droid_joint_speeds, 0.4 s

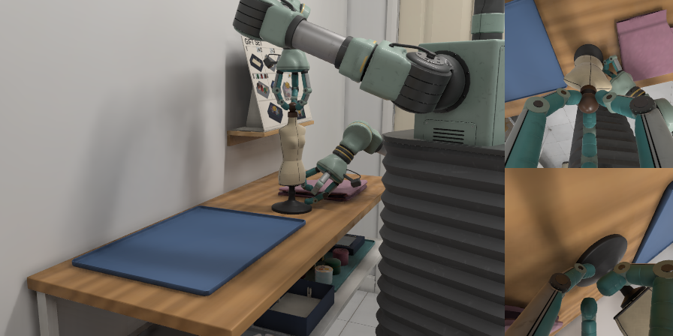R joints 43 16 -59 108 -157 86 155, 465 93 863, 23 61 -76, 26 72 65, 10, tips 0 1 147, 16 10 108, -17 10 108. L joints 116 31 -98 97 -105 114 -23, 485 141 1136, 0 0 -100, 64 -77 0, 20, tips 0 18 145, 16 -10 145, -16 -8 146. Torso joints 380. Base. Camera -539 1095 1228, 77 -61 -19, -62 -78 -1

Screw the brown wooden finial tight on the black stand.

[0.00, 0.00, 0.00, 0.00, 0.00, 0.00, 0.00, 0.89, 0.000, -0.003, 0.001, 0.000, 0.000, 0.000, 0.000, 0.000, 0.000, 0.08, -0.01, -0.13, 0.01, 0.13, -0.12, -1.98, 0.96, 0.000, 0.000, 0.000, 0.003, 0.001, 0.000, 0.001, -0.003, 0.000, 0.000, 0.000, 0.000, 0.000]
